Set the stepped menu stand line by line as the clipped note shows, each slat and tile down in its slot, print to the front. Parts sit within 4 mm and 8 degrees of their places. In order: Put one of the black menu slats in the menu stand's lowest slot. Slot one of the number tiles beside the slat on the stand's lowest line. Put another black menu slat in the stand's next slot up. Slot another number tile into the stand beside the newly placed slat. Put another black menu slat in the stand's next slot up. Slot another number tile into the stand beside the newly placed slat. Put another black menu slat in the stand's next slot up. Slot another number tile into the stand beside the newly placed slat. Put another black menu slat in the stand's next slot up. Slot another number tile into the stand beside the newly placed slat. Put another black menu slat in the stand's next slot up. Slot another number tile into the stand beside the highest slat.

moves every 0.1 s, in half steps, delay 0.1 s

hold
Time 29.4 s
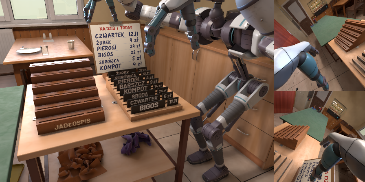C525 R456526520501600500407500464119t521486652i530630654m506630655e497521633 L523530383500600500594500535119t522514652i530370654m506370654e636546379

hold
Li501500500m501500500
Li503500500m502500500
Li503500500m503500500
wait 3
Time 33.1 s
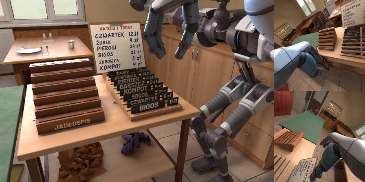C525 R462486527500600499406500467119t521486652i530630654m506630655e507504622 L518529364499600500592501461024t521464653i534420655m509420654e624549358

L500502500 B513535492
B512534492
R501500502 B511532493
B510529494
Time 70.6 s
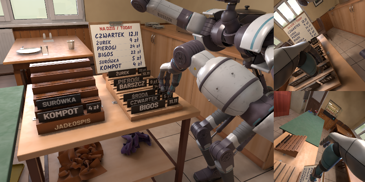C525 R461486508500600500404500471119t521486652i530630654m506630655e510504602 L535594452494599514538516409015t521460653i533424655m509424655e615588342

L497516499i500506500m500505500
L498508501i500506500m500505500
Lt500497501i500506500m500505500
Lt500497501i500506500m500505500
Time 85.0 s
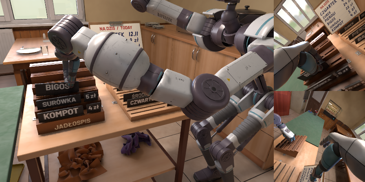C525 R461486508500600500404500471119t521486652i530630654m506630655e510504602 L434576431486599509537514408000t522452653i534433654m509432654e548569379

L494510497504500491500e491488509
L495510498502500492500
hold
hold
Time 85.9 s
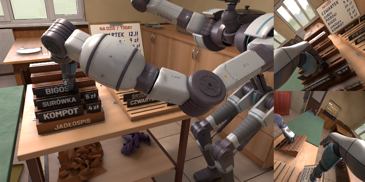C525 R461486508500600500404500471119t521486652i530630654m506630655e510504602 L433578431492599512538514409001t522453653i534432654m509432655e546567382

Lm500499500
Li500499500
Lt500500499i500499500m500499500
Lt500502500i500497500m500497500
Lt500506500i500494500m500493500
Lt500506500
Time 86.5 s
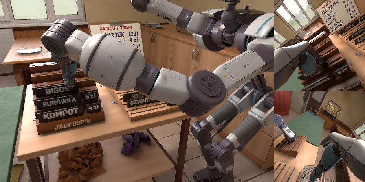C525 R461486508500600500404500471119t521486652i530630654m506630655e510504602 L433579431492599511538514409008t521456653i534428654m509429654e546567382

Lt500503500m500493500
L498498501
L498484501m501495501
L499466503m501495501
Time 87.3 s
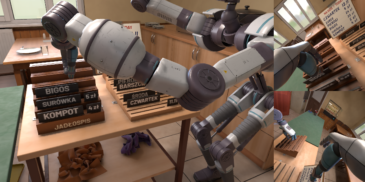C525 R461486508500600500404500471119t521486652i530630654m506630655e510504602 L436565434492599511538514409015t521460653i534424654m509423654e545562382

L562480573502500499500e518518479
L567502578e520532482
L568516577e519536485
L569520579e517534489
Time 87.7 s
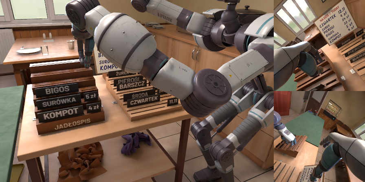C525 R461486508500600499404500471119t521486652i530630654m506630655e510504602 L449561450492599511538513409015t521460653i534424654m509424655e548565378

L568520580503500496500
L568520580
L568520580504502498500
L569520579
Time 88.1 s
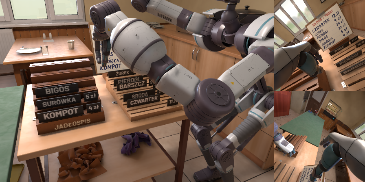C525 R461486508501600499404500471119t521486652i530630654m506630655e510504602 L464565466493599512539514409015t521460653i534424654m509424655e552571376

L568520577504500498500
L567520578e503520505
L567520578
L568520580
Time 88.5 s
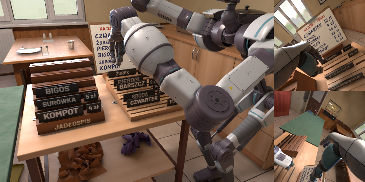C525 R461486508501600500404500471119t521486652i530630654m506630655e510504602 L481570485493599513539515409015t521460653i534424654m509424655e553578378

L569520579
L567518578
L565520574504500498500
L560520570
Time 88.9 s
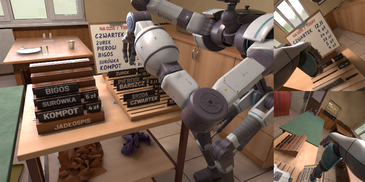C525 R461486508501600500404500471119t521486652i530630654m506630655e510504602 L494574500493599513539515409015t521460653i534424654m509424655e551581381

L554524562
L546526552
L535528540
L527530529e500514509
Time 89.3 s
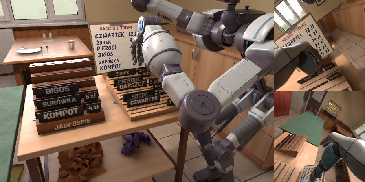C525 R461486508500600500404500471119t521486652i530630654m506630655e510504602 L505579512494599514539515409015t521460653i534424654m509424655e549585387

L515528515
L505524504
L500516500
L500510500
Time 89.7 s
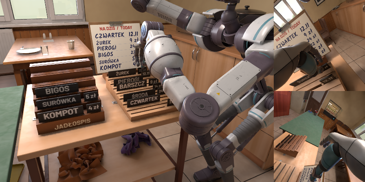C525 R461486508500600500404500471119t521486652i530630654m506630655e510504602 L508584515494599514539516409015t521460653i534424654m509424655e550588388

hold
hold
hold
L503510501t500498500i499502500m500503500
L504518503t500497500i499504500m500505500
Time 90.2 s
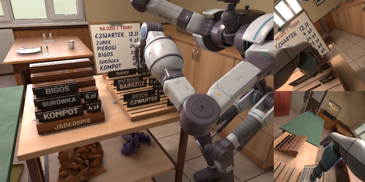C525 R461486508500600500404500471119t521486652i530630654m506630655e510504602 L508585515494599515539516409014t521459653i534424654m509424655e550589388

L503516501t500497500i500504500m500505500
L500508500t500497500i500504500m500505500
Lt500497500i500504500m500505500
Lt500497500i500505500m500506500
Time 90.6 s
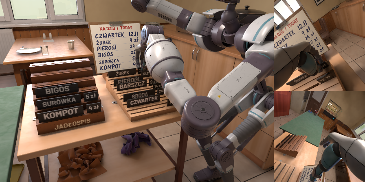C525 R461486508500600500404500471119t521486652i530630654m506630655e510504602 L508588516494599515539516409005t522456653i534429654m509431655e551591388

Lt500501500i500505500m500501499
Lt500499500i500500499m500502499
L500498500t501490497i499502498m499505497
L500492500t502481494i498506497m499509496
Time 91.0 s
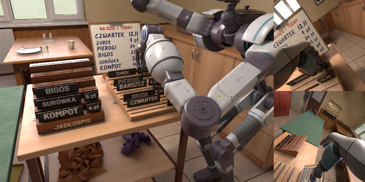C525 R461486508500600500404500471119t521486652i530630654m506630655e510504602 L508588516494599515539516409002t522455653i533433654m509433654e551591388

L500474500t502477492i498509497m499511495
L497456499i498509497
L491430491i498509497m498512495
L483414477t502479492
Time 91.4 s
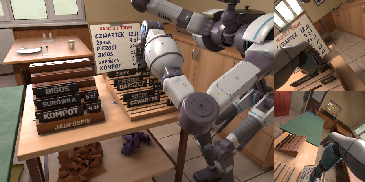C525 R461486508500600500404500471119t521486652i530630654m506630655e510504602 L508581515494599515539516409000t522453653i533433654m510434654e550588388

L466416454498500501500i498510496m498511494
L452434435
L441456420497500504500
L438476413496500505500
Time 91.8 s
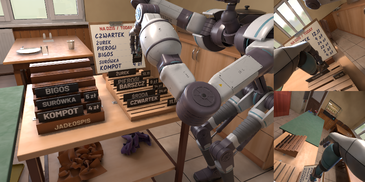C525 R461486508500600499404500471119t521486652i530630654m506630655e510504602 L500565505493599514539515409000t522454653i533433654m509435654e547578385

L436486410497500506500
L434490411497500506500
L434492411497500506500e521484468
L434492411495500507500
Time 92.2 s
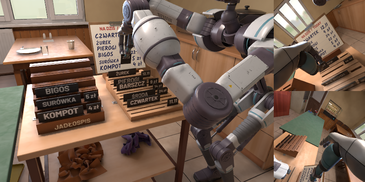C525 R461486508500600500404500471119t521486652i530630654m506630655e510504602 L485562485489599511538515409000t522454653i533433654m509435654e552575378

L435492408495500507500
L436494410496500505500
L434494411496500505500
L435494412495500507500
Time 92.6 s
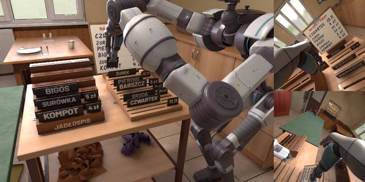C525 R461486508500600500404500471119t521486652i530630654m506630655e510504602 L471561466485598509537514408000t522454653i533433654m509435654e555572373

L438494413495498507500
L439498415497498506500
L446508425e502486492
L453518437496500502500t501478491m499510495
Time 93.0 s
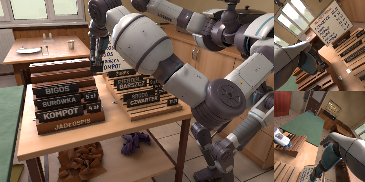C525 R461486508500600500404500471119t521486652i530630654m506630655e510504602 L457560447481598507536514408000t522454653i533433654m509435654e556569371

L466528453
L478534471
L490532485
L497526495
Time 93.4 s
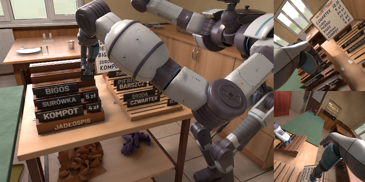C525 R461486508500600500404500471119t521486652i530630654m506630655e510504602 L450566438480598506536513408000t522454653i533433654m509435654e556569370

L500518500
L501510502
L500506500
L500504500
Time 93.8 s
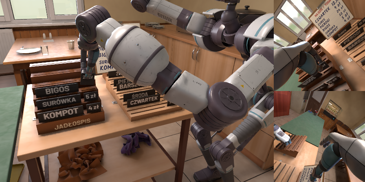C525 R461486508500600500404500471119t521486652i530630654m506630655e510504602 L450569438480598506536513408000t522454653i533433654m509435654e557571370

hold
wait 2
L500506500500502500500
L502510499499506503500
L502512499499506503500
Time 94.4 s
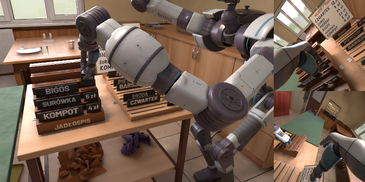C525 R461486508500600500404500471119t521486652i530630654m506630655e510504602 L450570438480598506536513407000t522454653i533433654m509435654e557572370

L502510499498506501500
L500510500
L499510503
L500510504
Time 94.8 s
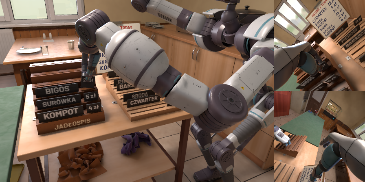C525 R461486508500600500404500471119t521486652i530630654m506630655e510504602 L450573438479598506532512406000t522454653i533433654m509435654e558573370

L500510504
L501510502502500499500
L502508499501500497500
L501508497503500494500t500478492i499509497
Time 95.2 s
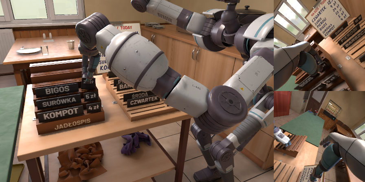C525 R461486508500600500404500471119t521486652i530630654m506630655e510504602 L450575438479598506532512406000t521454653i533433654m509435654e558575371

L496508497505500488500
L492510498506500486500
L491510496504500486500
L491510496505500488500
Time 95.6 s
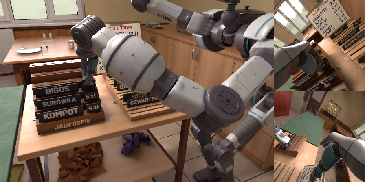C525 R461486508500600500404500471119t521486652i530630654m506630655e510504602 L450577438487599509533513406000t521454653i533433654m509435654e556574372

L492508498504500491500
L496506497503500494500
L499502498501500497500
hold
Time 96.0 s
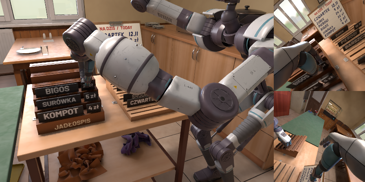C525 R461486508500600500404500471119t521486652i530630654m506630655e510504602 L449578437494599513533514407000t521454653i533434654m509435654e554574375

hold
L500502500t500482493i499507497m499508496
Lt500493498i500503499m500503499
Lt500501500i500499500m500499500
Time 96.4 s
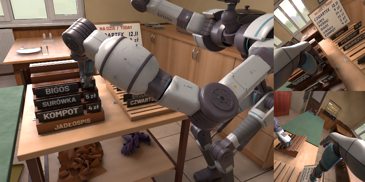C525 R461486508500600500404500471119t521486652i530630654m506630655e510504602 L449578437494599512533513407000t521454653i534433654m509434655e554574375

hold
Li499499500
Lt500500499i500499500m500499500
Lt500502500i500497500m500497500
Lt500506500i500492500m500492500
Lt500506500i500494500m500492499
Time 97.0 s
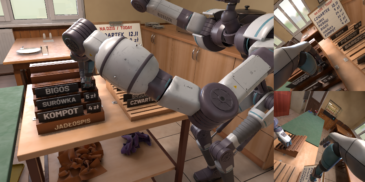C525 R461486508500600500404500471119t521486652i530630654m506630655e510504602 L449579437494599512533513407006t521457653i533430654m509431655e554574375

Lt500503500m500492500
L499498503t500499500
L499484503m500494502
L502468504
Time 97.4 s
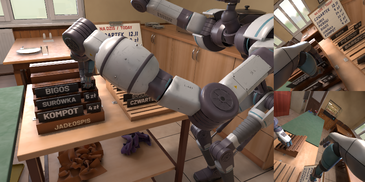C525 R461486508500600500404500471119t521486652i530630654m506630655e510504602 L449578437494599512533514407015t521461653i533425654m509425653e554574375

L516452517m500499501e499476494
L535446536m500502500
L556464554
L569492565502498499500
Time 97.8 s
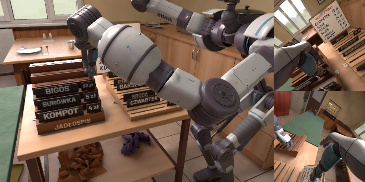C525 R461486508500600500404500471119t521486652i530630654m506630655e510504602 L454568443494599512533513407015t521460653i533425654m509423655e553570374

L574516570m500501500
L573526572504498498500e526534486
L573530572504496498500
L574530571
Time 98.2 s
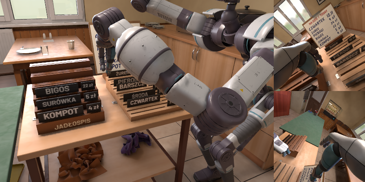C525 R461486508501600499404500471119t521486652i530630654m506630655e510504602 L470571458494599512535514408015t521460653i533425654m509424655e558576371

L575530573502498499500
L573530572502498499500
L570530567504498498500
L565530563504498498500
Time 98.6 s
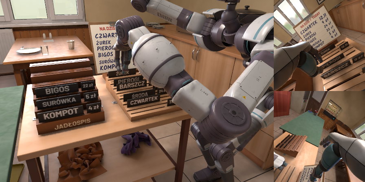C525 R461486508501600499404500471119t521486652i530630654m506630655e510504602 L488578475494599513538515409015t521460653i533425654m509424655e563584370

L557528556e508520502
L550524550
L541524539
L531524529
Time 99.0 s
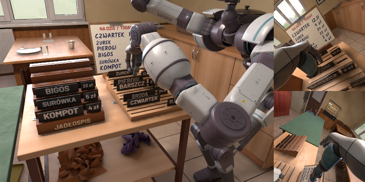C525 R461486508500600500404500471119t521486652i530630654m506630655e510504602 L498583485494599514539515409015t521460653i533425654m509424655e564587370

L518522517
L509520509
L504514503
L500510500
